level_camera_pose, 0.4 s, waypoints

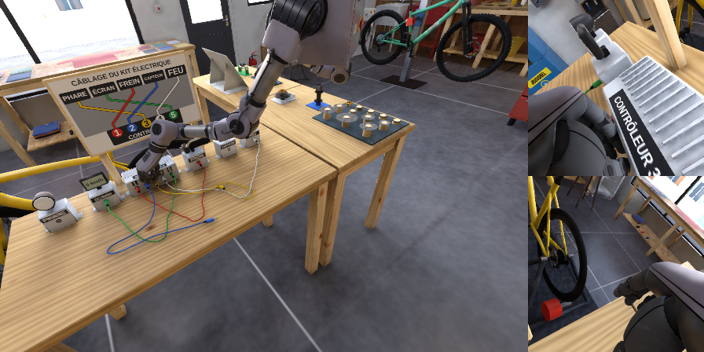R -23 458 1387, -1 100 -2, -91 0 42, 96, tips 15 -12 123, 26 106 124, 5 106 125, -16 106 122, -40 102 103. L -502 612 770, -1 100 2, 81 0 59, 4, tips 15 -38 123, 21 -57 125, 5 -57 124, -11 -41 61, -27 -39 54. Base. Camera 672, -5 63 77, 100 7 0
R494614597499600498409500542096t500500500i500500500m500500500r500500500l500500500 L374653442499600502581500559004t500500500i500500500m500500500r500500500l500500500 B500500500

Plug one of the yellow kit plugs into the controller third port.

L378651439499600502582499558023t500510502i501491501m500491501r500501505l500502505
